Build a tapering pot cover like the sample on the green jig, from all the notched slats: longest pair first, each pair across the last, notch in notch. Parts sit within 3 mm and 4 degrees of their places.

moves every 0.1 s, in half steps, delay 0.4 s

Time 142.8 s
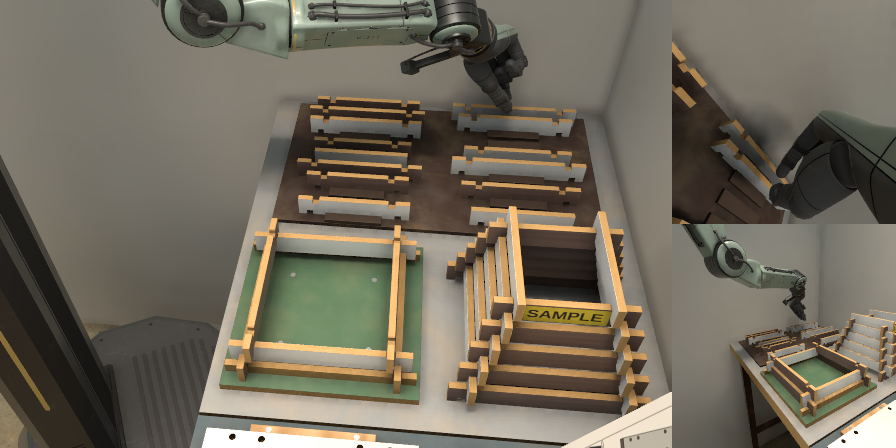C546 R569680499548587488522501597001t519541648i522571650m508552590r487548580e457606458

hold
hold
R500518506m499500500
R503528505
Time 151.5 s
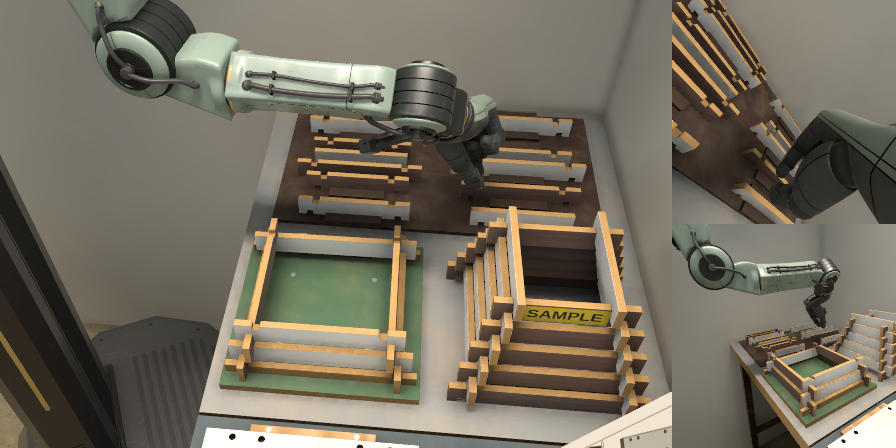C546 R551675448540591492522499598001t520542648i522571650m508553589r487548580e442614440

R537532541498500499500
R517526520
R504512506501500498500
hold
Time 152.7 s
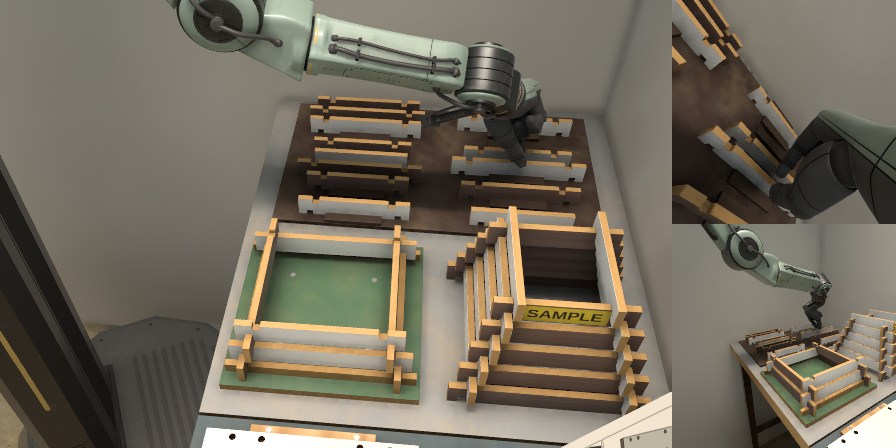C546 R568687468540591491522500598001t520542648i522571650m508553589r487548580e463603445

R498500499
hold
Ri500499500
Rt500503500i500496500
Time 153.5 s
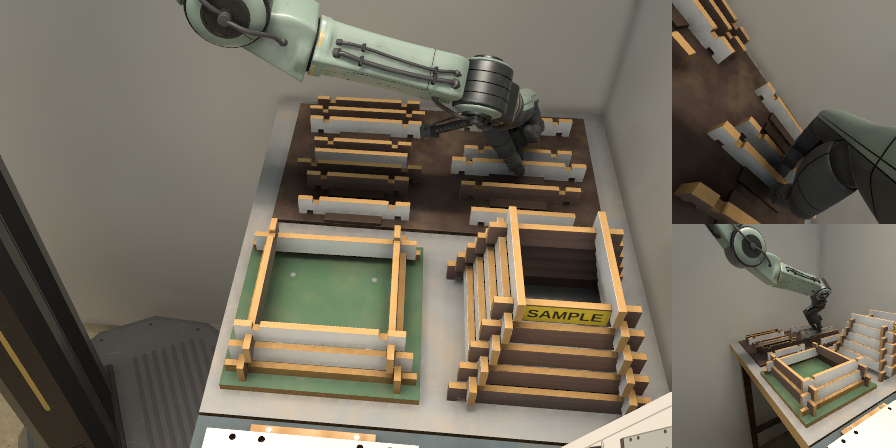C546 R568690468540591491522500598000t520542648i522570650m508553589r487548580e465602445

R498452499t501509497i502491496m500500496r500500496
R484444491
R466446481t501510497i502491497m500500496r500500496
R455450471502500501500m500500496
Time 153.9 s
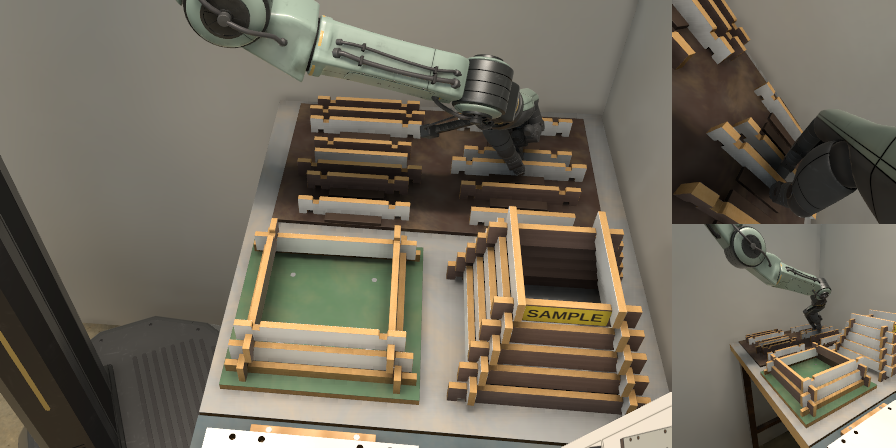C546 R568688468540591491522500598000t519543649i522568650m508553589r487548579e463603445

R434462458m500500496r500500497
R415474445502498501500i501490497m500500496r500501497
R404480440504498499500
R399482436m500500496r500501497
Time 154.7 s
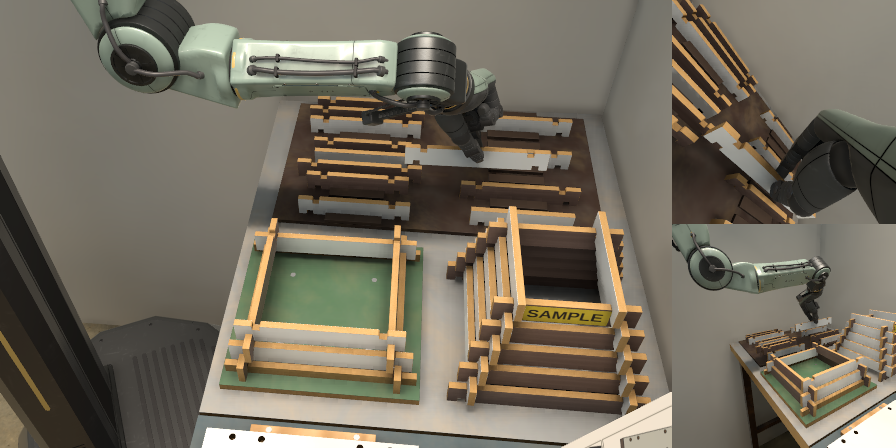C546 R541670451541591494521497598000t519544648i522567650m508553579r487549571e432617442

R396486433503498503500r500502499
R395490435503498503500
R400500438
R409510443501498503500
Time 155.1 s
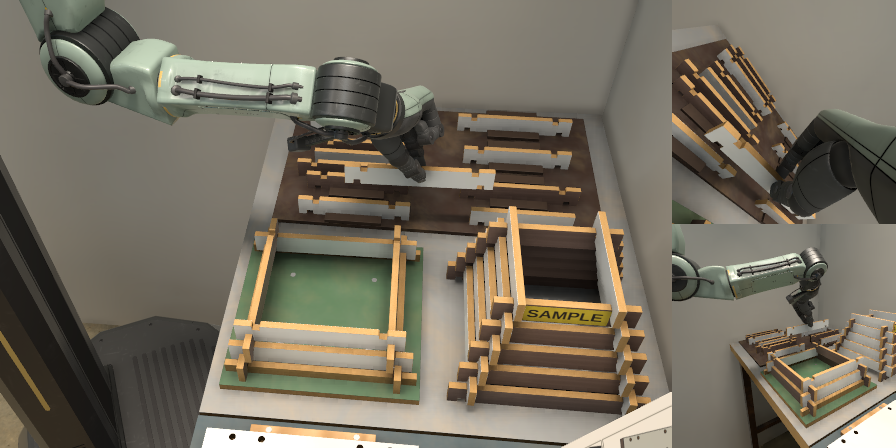C546 R518666437542591498519494598000t519544648i522567650m508554576r487550568e415620443

R441526462
R474538483
R494528494
hold
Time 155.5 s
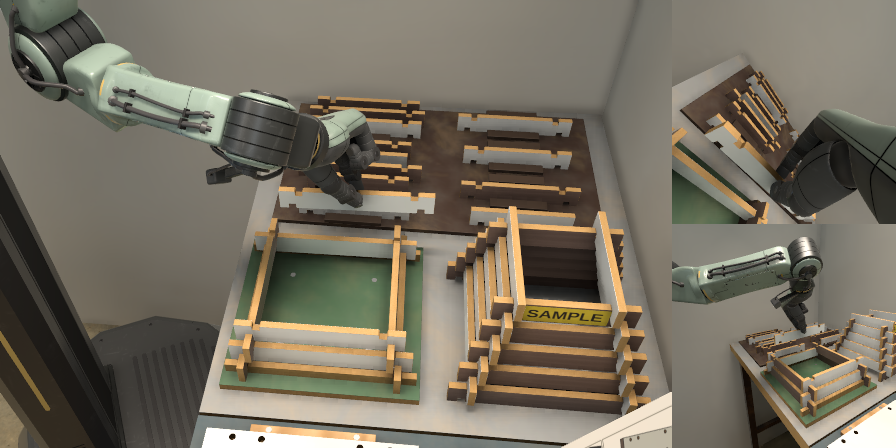C546 R496665423542591501518491598000t519544648i522567650m508554576r487552567e406621447

R500500500
hold
hold
R499506502501504498500
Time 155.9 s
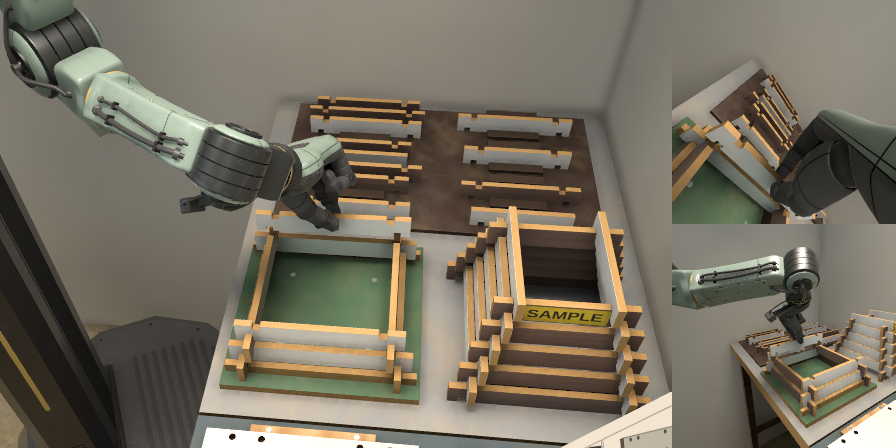C546 R493671420541591501518491598000t519544648i522567650m508554576r487552567e406621447

R499514502501506498500
R499516502501504498500
R500514500
R500514500
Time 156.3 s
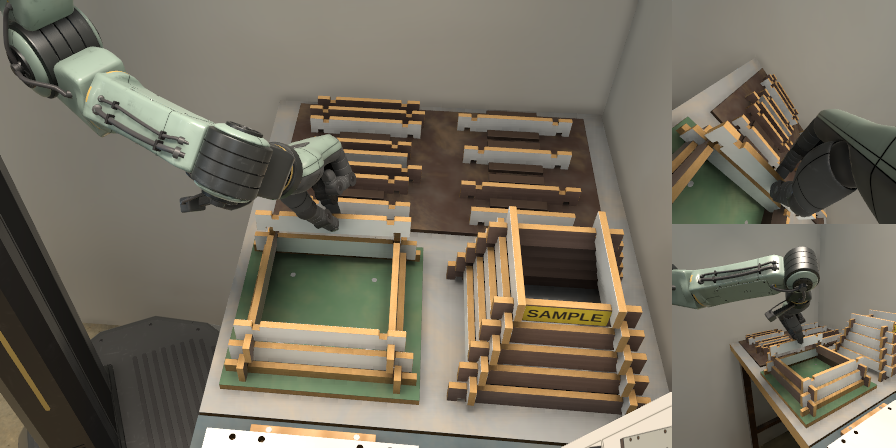C546 R493671421541591500519491598000t519544648i522567650m508554576r487552567e405621448

R500516500
R500516500
R500514500
R500508500
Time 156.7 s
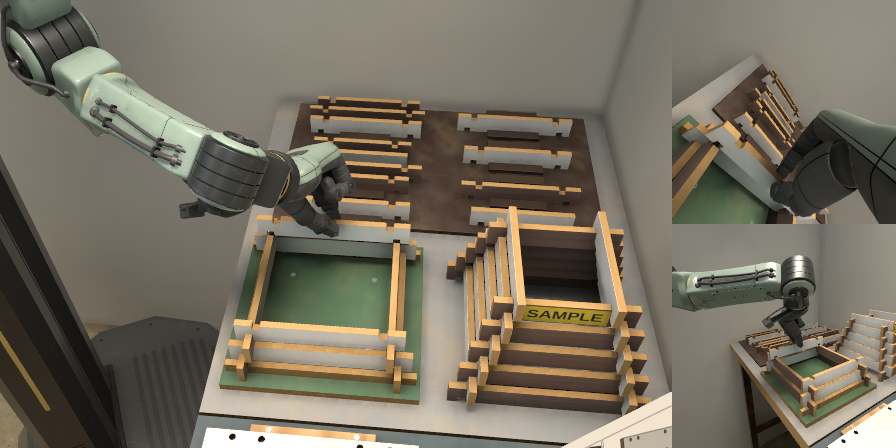C546 R493675421542591500520491597000t519544648i522567650m508554576r487552567e404621448

hold
hold
R500502500t502507498i501493498
R500500500t501503499i500497499
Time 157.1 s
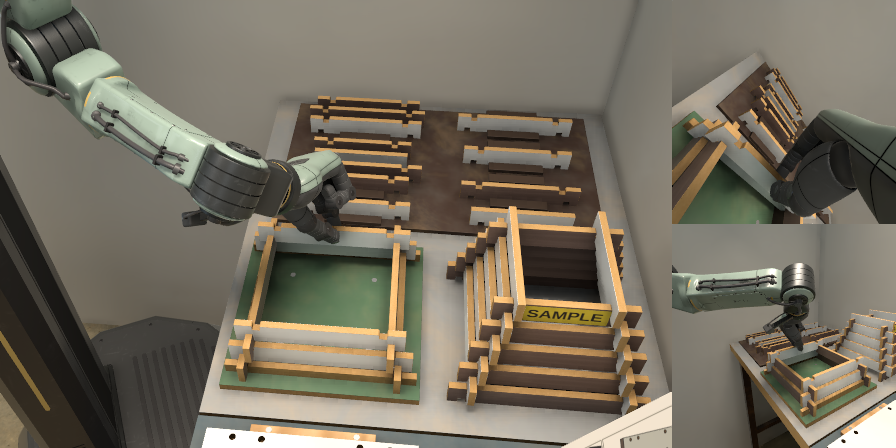C546 R493677421542591500520491597000t519545648i522567650m508554576r487552567e405621448

Rt500499500i500501500
R500498500
R500480500t500499500i500501500
R502460507499500502500
R507450536500500506500i500501500m500500501r500499501
R514450568501498509500t501499500i500502500m500498504r500498506
R519470590501498511500m500497506r500496508
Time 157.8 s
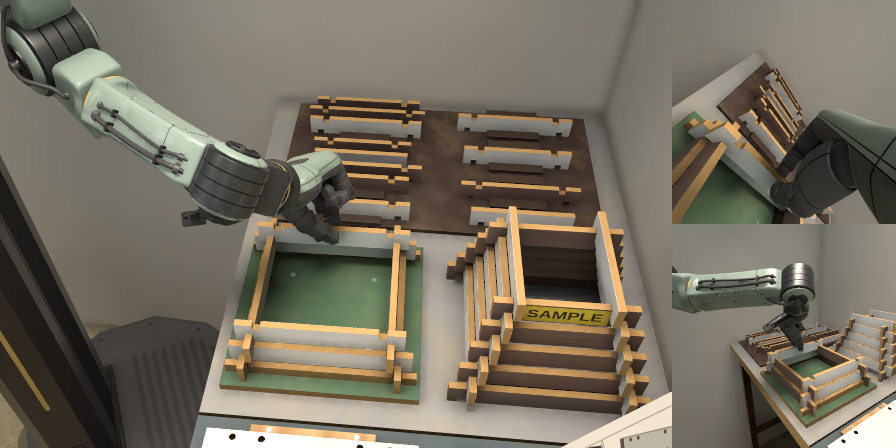C546 R493676421542591500520491597000t519543648i522569650m508554576r487552567e404621448

R520494601500500513500m500500506r500497508
R521508604502500513500t500499500m500500504r500499506
R522514600504500514500m500500503r500500504
R522518602503500516500m500500503r500500503
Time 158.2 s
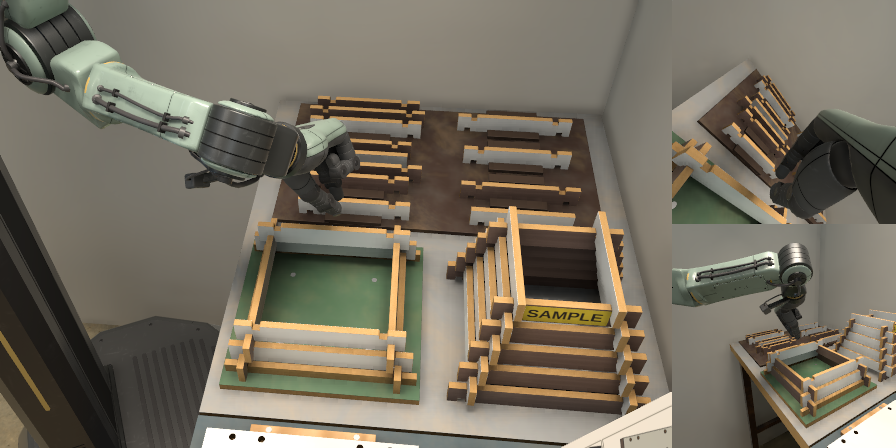C546 R494667428538593499520492598000t519543648i522570650m508553578r487551569e403621449

R523520604503498516500
R524522607503498516500m500500503
R523522610503500518500m500500503
R523522610503502518500
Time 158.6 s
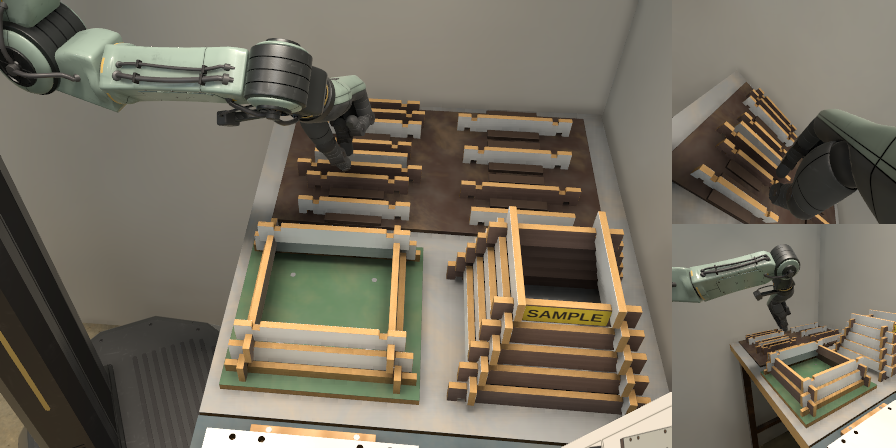C546 R499668454525597499522495598001t519541648i522571650m508552584r487548578e401621448

R523524610501500515500m499501502
R522528606502500513500
R521534599503500509500m500500501
R517536577504500508500
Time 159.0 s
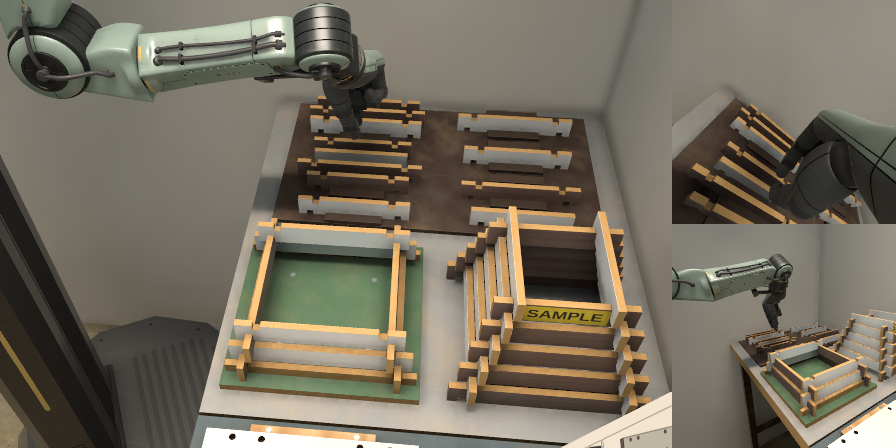C546 R503673478511599499522499598001t519541648i522571650m508552588r487548580e411620448

R511534545
R505526518
R499512504
hold
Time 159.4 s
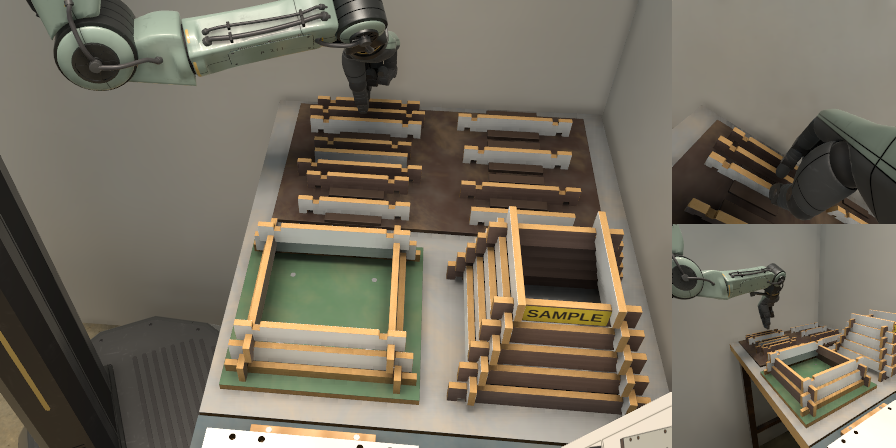C546 R507680501501600498522501598001t519541648i522571650m508553590r487548580e422619452

hold
hold
R502512501
R502524501
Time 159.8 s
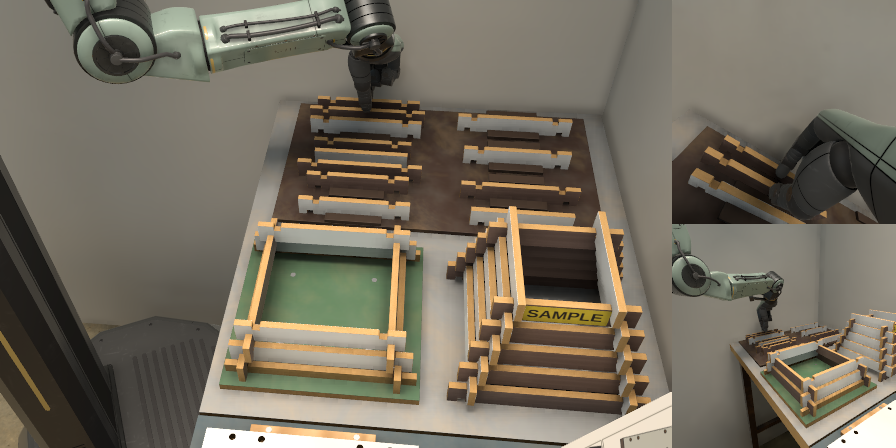C546 R508684505500600500522500598001t519541648i522571650m508552590r487548580e423619452

R500526500
R500522500
R500512500
hold
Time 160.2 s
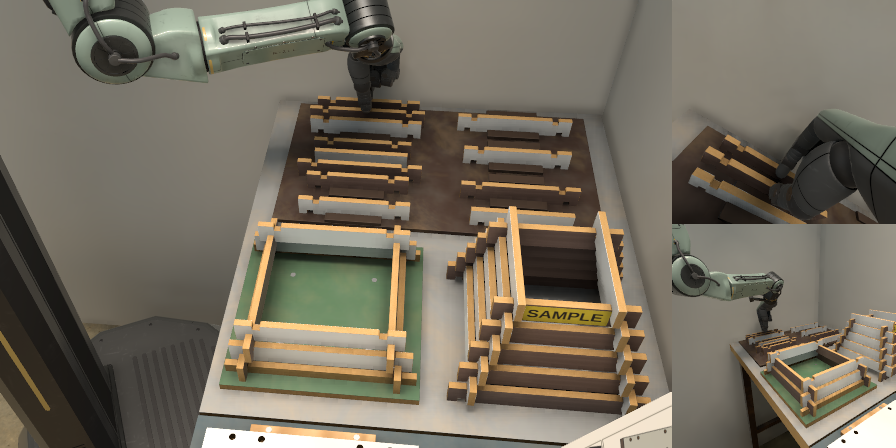C546 R508686505500600500522500598001t519541648i522571650m508552590r487548580e424619452

hold
R500500500i500499500
R499502502499500502500t500503500i500496500
Ri500496500
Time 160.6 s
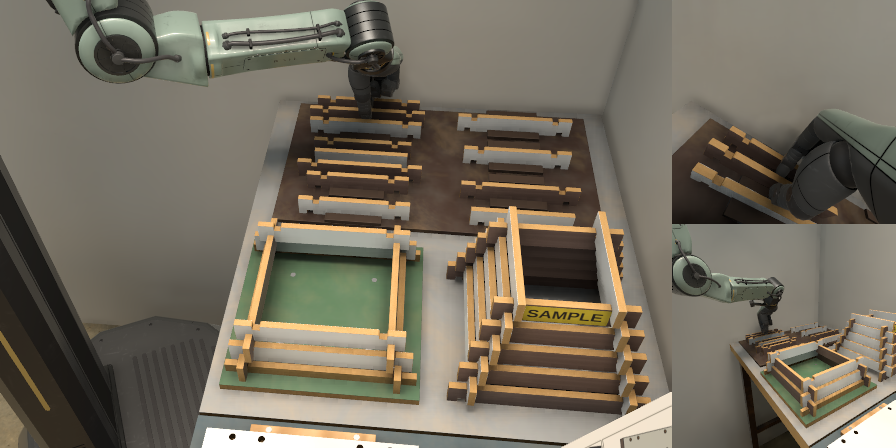C546 R508690505500600500522500598001t519541648i522571650m508552590r487548580e424619452

R500496500t500503500i500495500
R501476498t500501500i500498499
R499452496t501504499i501495498m500500498r500500498
R498432480t501509497i502492496m500499496r500500496
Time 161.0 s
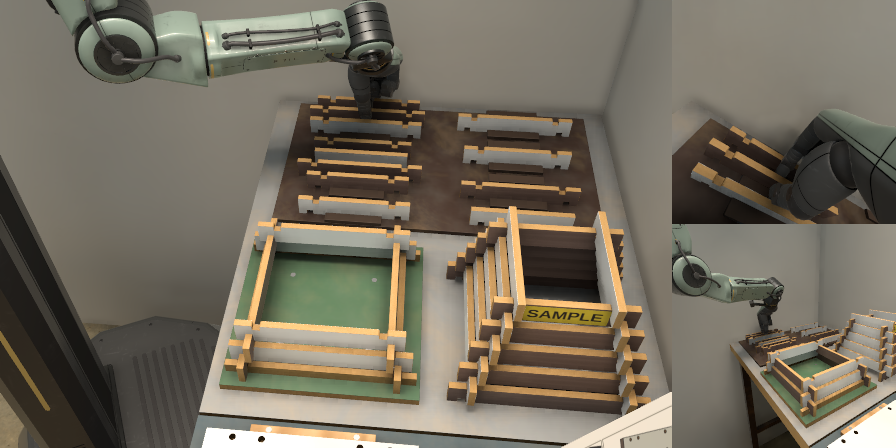C546 R508690505500600500522500598000t520542648i522569650m508552590r487548580e425619453

R495424458t501510497i502491497
R492438426m500500496r500500496
R490458400500502500500m500500496r500500497
R488474387499506502500i501491497m500500496r500500497
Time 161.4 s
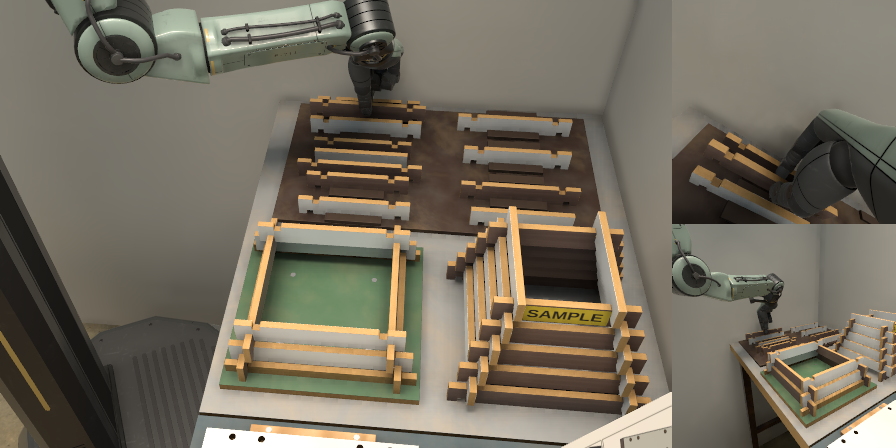C546 R508683504500600500522500598000t520543649i522567650m508552589r487548579e423619452

R487480384499512502500m500500496r500501497
R483484383499528502500
R479486384499542502500m500500496r500501497
R473486388499552502500
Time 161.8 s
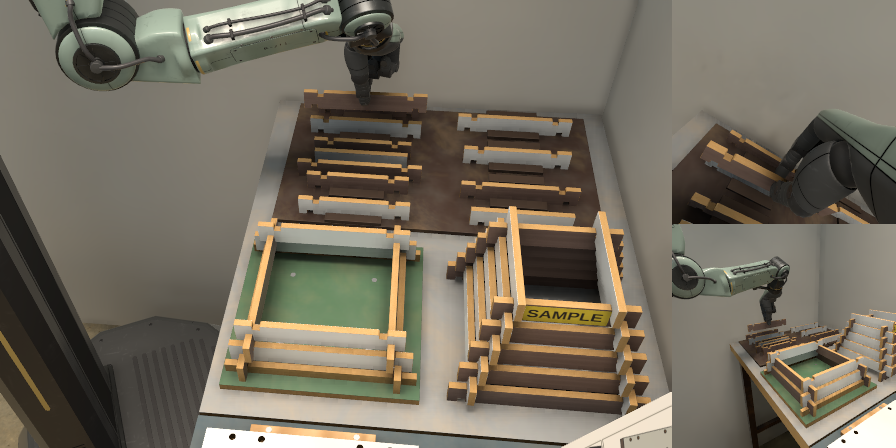C546 R506670486501600501523499597000t519544648i523567650m508552583r487548574e418620448

R469486395498558499500m500501497r500501497
R464488402498560499500
R462490410498560499500
R460490416497558501500m500501499r500502499
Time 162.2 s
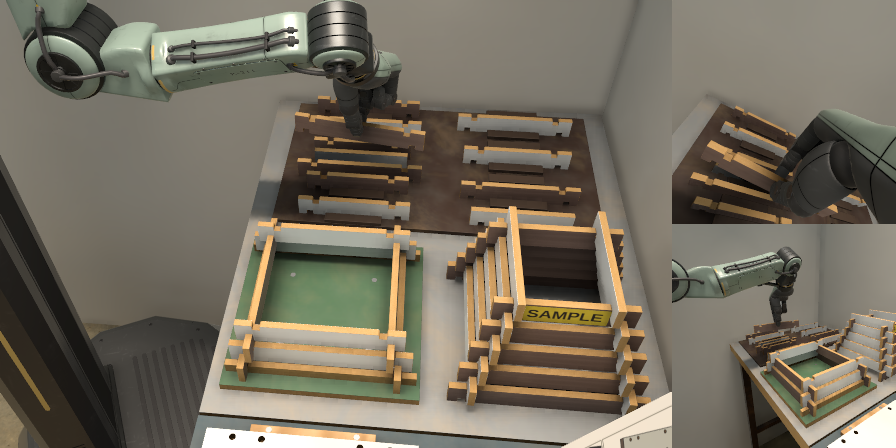C546 R502666461500600502547498588000t519544648i522567650m508552579r487549570e407621447

R457488417498560499500
R453488418498560499500
R447490418498558499500
R442492412498560499500
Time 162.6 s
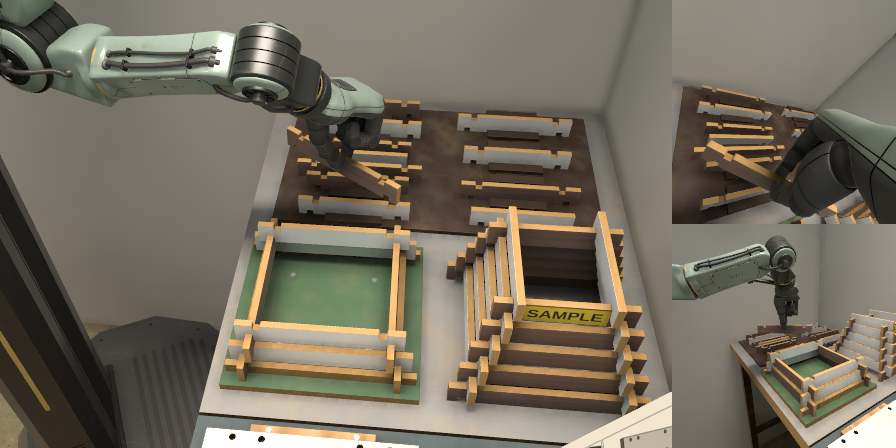C546 R494663439502600502581497559000t519544648i522567650m508553577r487550568e394620453

R441494409497558501500
R440502411497552501500
R446514420496542501500
R466530449497526501500
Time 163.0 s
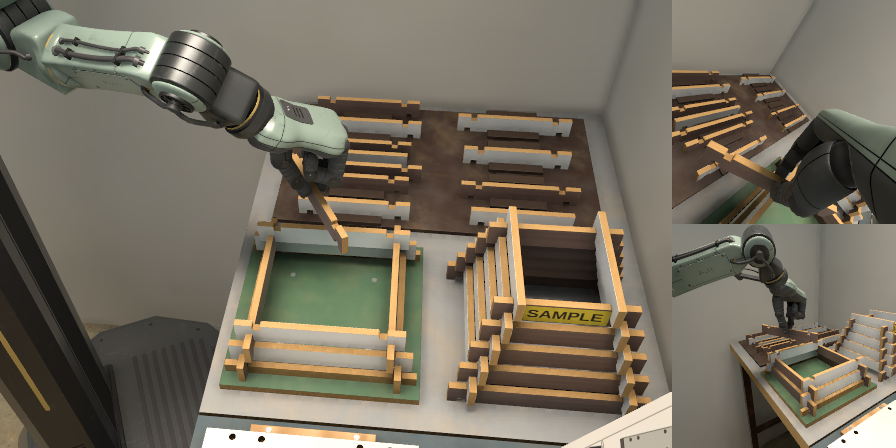C546 R484661421504600502598496517000t519544648i522567650m508554576r487552567e386617464

R486536479497512501500
R496524494
hold
R500502500
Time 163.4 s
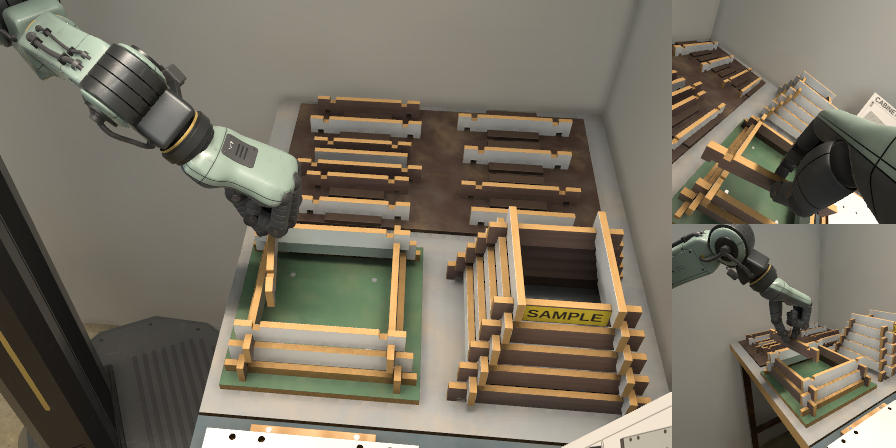C546 R472662403505600500598495482000t519544648i522567650m508554576r487552567e388616472

hold
hold
R502506501497504501500t502509497
R502512501495508503500
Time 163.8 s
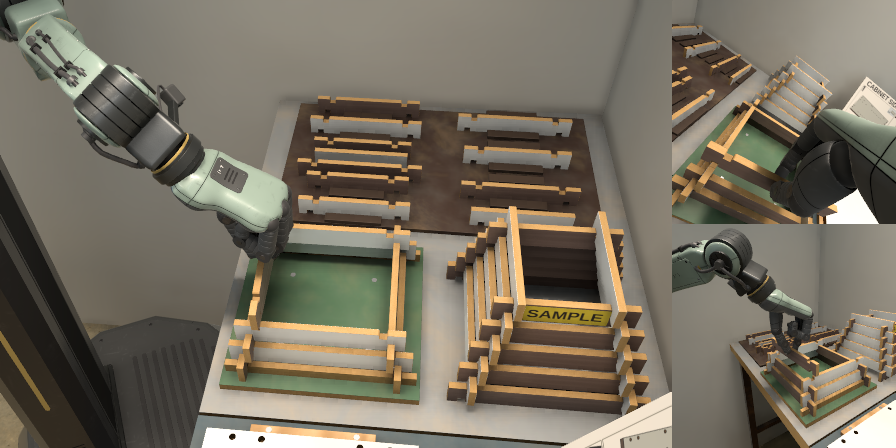C546 R471666402504600499598496479000t519544648i522567650m508554576r487552567e387616472

R502516501497506503500
R502516501
R501516498
R500518500
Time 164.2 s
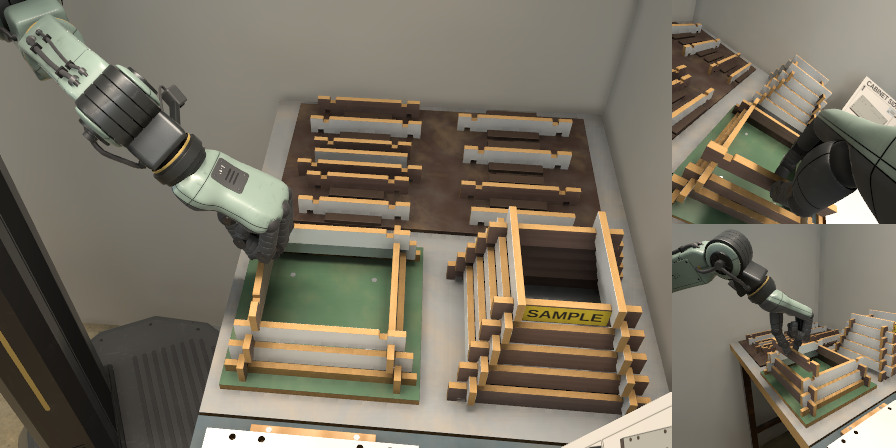C546 R471667401504600499597496478000t519544648i522567650m508554576r487552567e386616472

R500516500
R500514500
R500508500
hold
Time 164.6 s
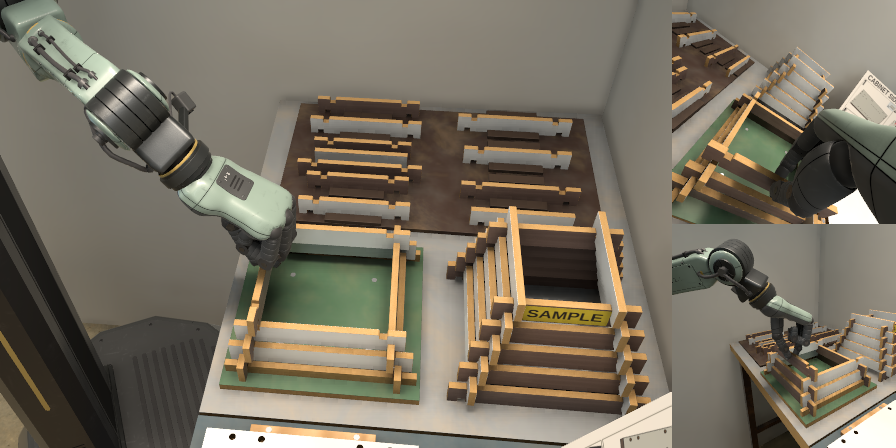C546 R471671401502600497597497475000t520544648i522567650m508554576r487552567e385615472

hold
Rt501505499i500496499
Rt500501500i500500501
Rt500499500i500501500
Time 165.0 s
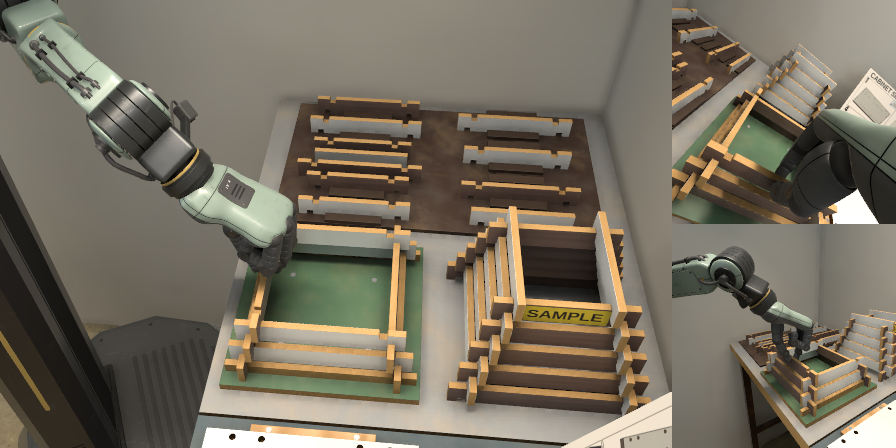C546 R471673401503600497597497476000t520544648i522567650m508554576r487552567e385615472

R500496500
R499478502500498500500i500500499
R504458508500492500500
R518452535500476500500
R535458566500460500500i499502500m500499506r500498505
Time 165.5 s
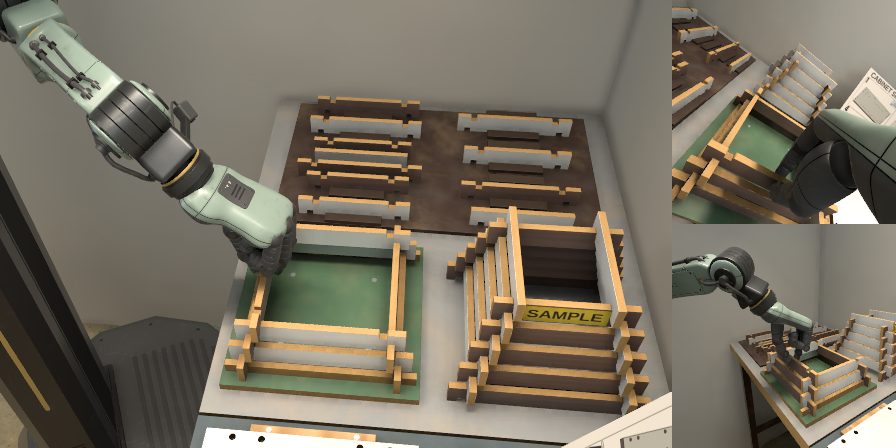C546 R471673401503600497597497476000t519542648i522568650m508554576r487552567e385616472

R543482583501448503500t500499500m500499505r500496508
R545504588503442503500i499502500m500499509r500497509
R544516584504440501500m500500505r500499507
R542520579502440501500m500501505
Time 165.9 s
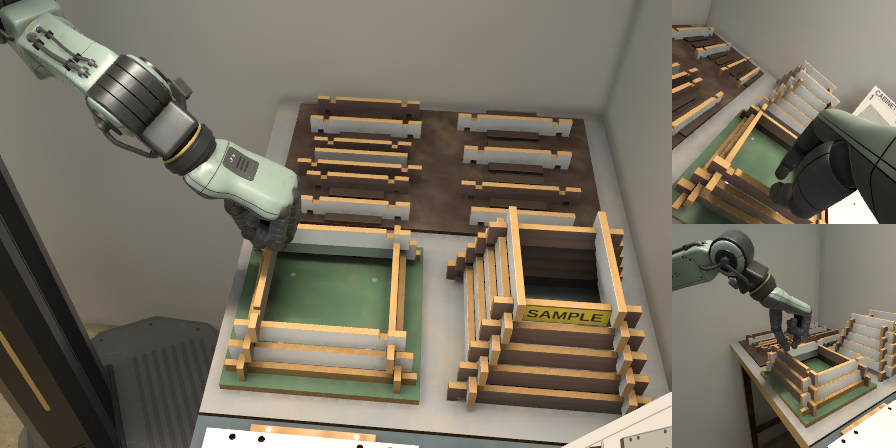C546 R475664409503600497600497493000t519543648i522569650m508553577r487551568e384616470

R540522578502440501500m500500503r500500502
R540522578504440501500m500500503r500500501
R540522578504440501500t500499501r500500501
R540524578504440501500m500500502
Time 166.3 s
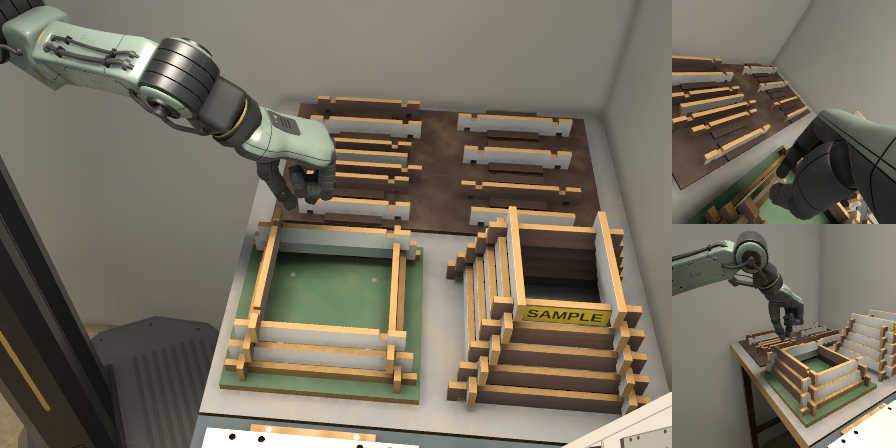C546 R485666428502600498593499537001t519542648i521571650m508553586r487548578e386618460

R541528582504440501500
R541530587502440501500
R543536589502444501500
R541540582502452501500
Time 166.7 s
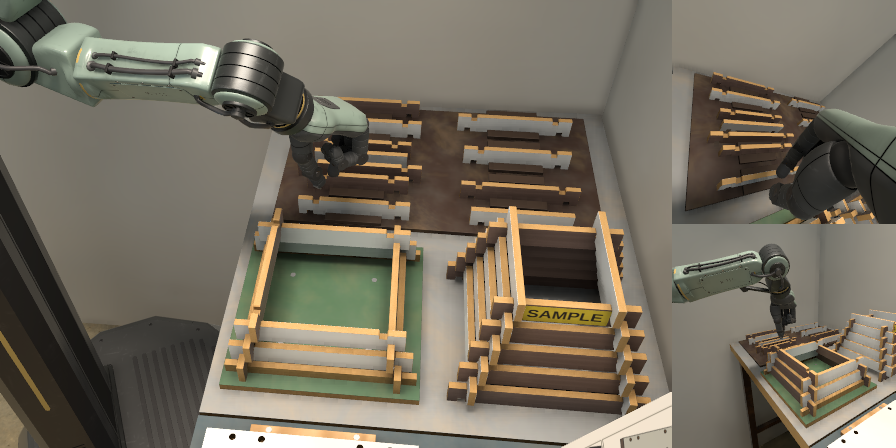C546 R493672446501600499566501575002t519541649i521571650m508553589r487548579e397620451

R527540559503468499500
R515534532503484499500
R505520512503494499500
R499506502503498499500
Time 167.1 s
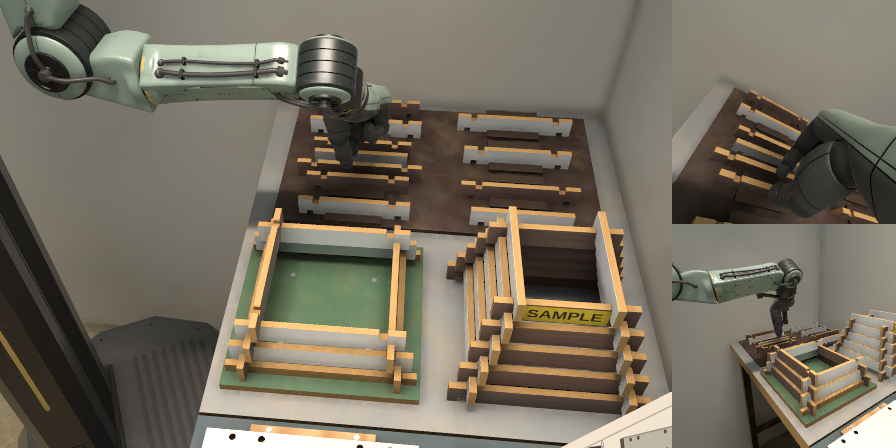C546 R502680465499600498530502595002t519541649i521571650m508553590r487548580e413620446

hold
hold
R502512501
R500522500
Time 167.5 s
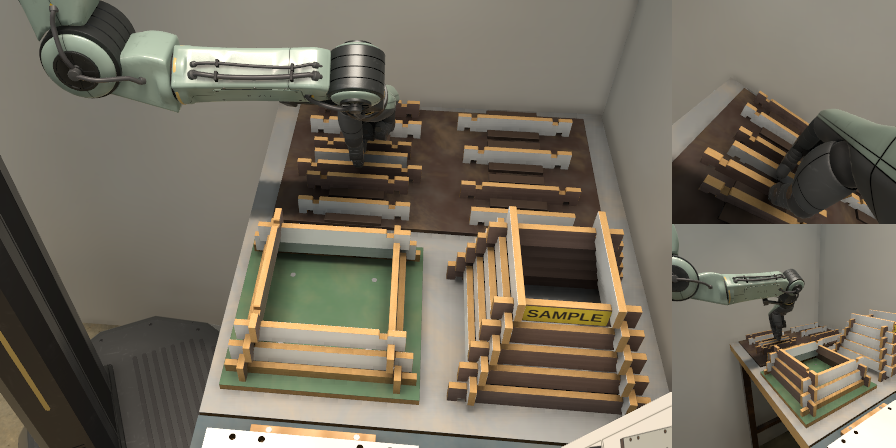C546 R504684469500600499522501597002t519541649i521571650m508553590r487548580e417620446

R500524500
R500522500
R500512500
hold
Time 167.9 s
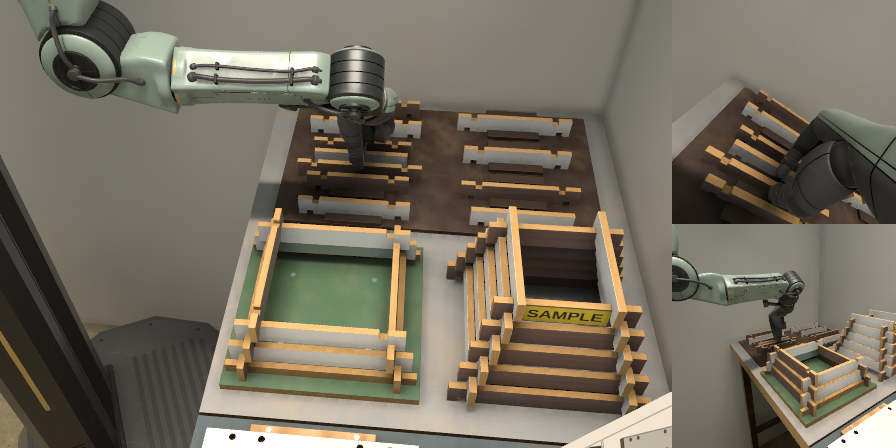C546 R504687469500600500522500597002t519541649i521571650m508553590r487548580e417620446

hold
Rt500505500i500498501
R500502500t500506500i500497501
Rt500506500i500495500
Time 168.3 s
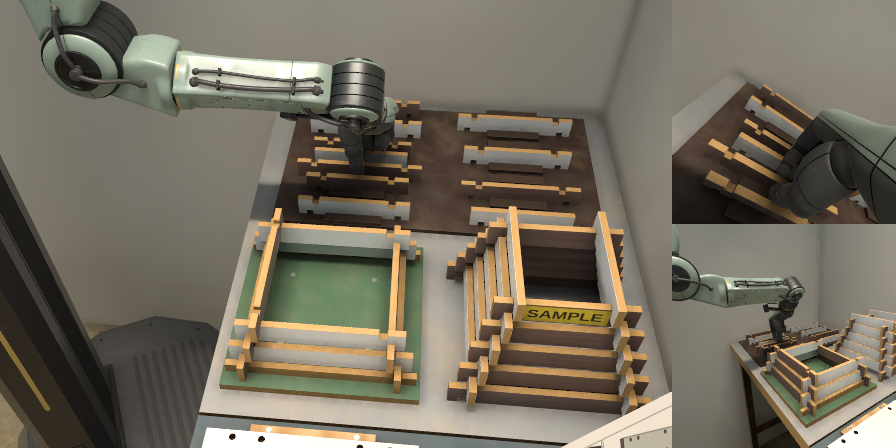C546 R504690469500600500522500597001t519541649i521571650m508553590r487548580e418620446

R500496500t500502499i500497499
R500474500t501506498i501493498m500500499r500500499
R501448498500502500500t501510496i502490496m500499496r500500496
R501420484500514500500t501511496i502489496
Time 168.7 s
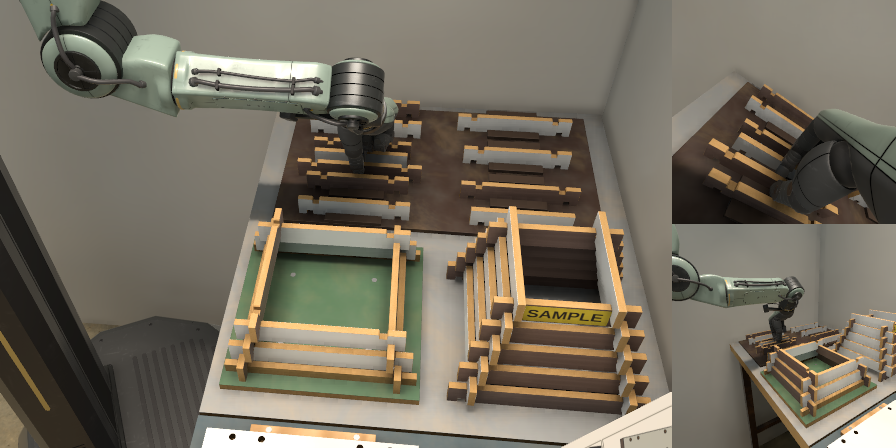C546 R504690469500600500522500597000t519544649i521569651m508553590r487548580e417620446

R504406461502528501500m500500496r500500496
R508418431502544501500m500500496r500500497
R509438406502556501500m500500496r500500497
R509458400502562501500m500500496r500501497
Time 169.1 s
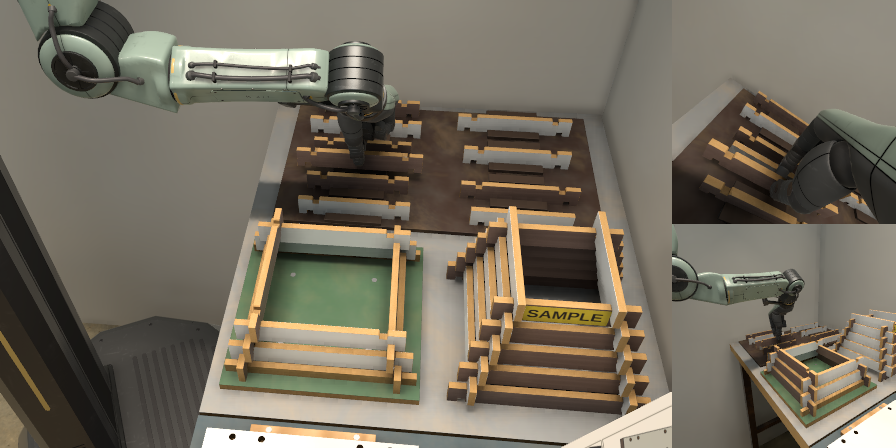C546 R504679467500600500527500596000t519545649i522568650m508552586r487549576e415620446

R509470400500564500500
R508476404500562500500t502510497m500500496r500501497
R507480406500562500500
R507482406498564499500m500501497r500501497
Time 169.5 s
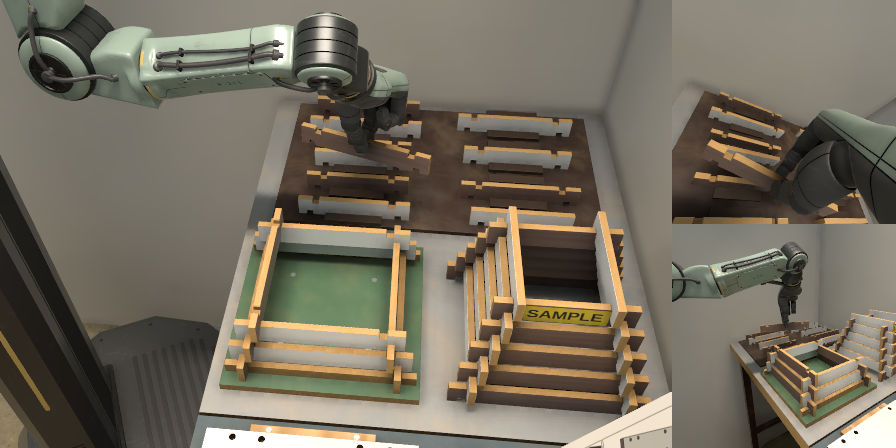C546 R506664449501600502562498578000t519545648i522568650m508552582r487549572e409621446

R508484404498564499500
R509486400498564499500
R509492396496562499500m500501499r500501499
R509512396497558497500
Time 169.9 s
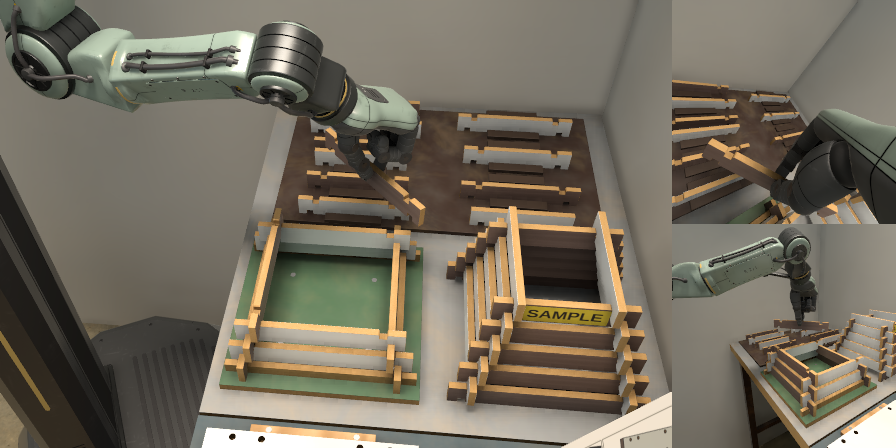C546 R508659428502600502592497540000t519545648i522568650m508553578r487550569e406621447

R510532404497550497500
R506544441498532499500
R503544478498514499500
R499528496
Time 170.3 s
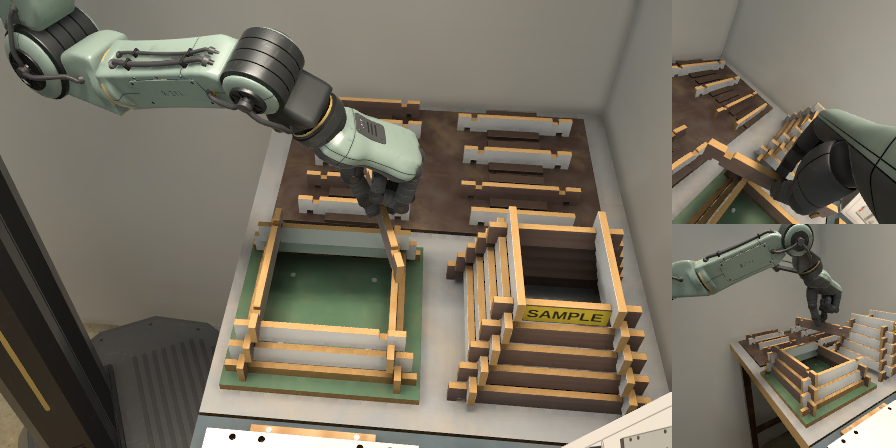C546 R510658405504600501600496494000t519545648i522568650m508554576r487551568e407621447

R497510501
hold
hold
R503508499497502501500
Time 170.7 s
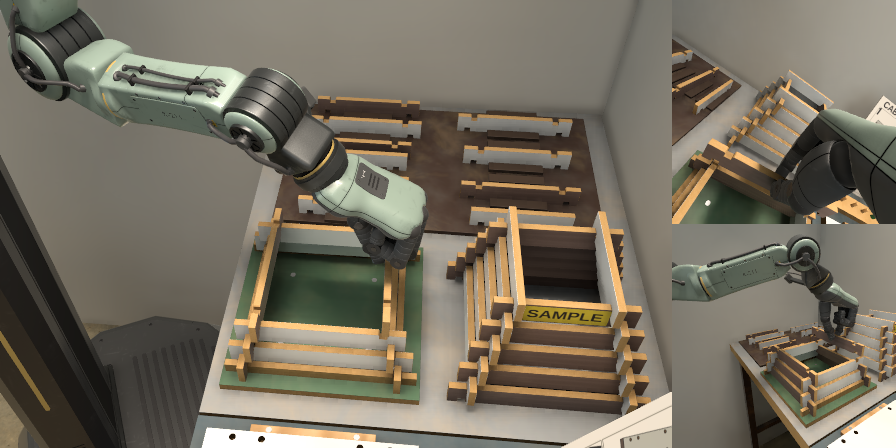C546 R511666397504600501598496480000t519545648i522568650m508554576r487551567e407621446

R503514499497504501500
R500516500
R498516499
R498516499
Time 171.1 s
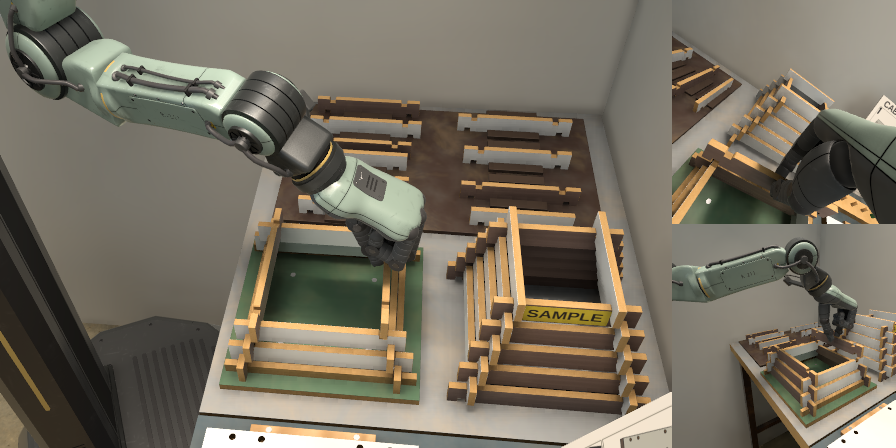C546 R511667397504600499598496479000t519545648i522568650m508554576r487551567e407621447

R500516500
R500516500
R500514500
R500510500
